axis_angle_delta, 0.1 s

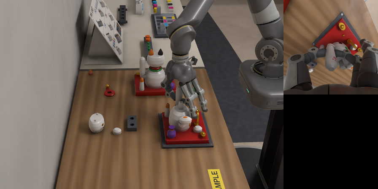R 457 176 96, -2 5 -100, -69 73 5, 19, tips 0 -24 155, 30 97 175, 0 18 157, -30 96 176. Base. Camera 647 1366 904, -3 -84 -54, -100 4 0

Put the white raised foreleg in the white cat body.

position: -0.1 0.0 -1.6; rotation: -0.03 0.99 0.14 0.6; gripper: 0.4; thumb: 0.0 1.9 -0.8; index: 0.0 -0.2 0.1; middle: 0.0 -3.2 -1.8; ring: 0.0 -0.2 0.1
base: 0.0 0.0 0.0
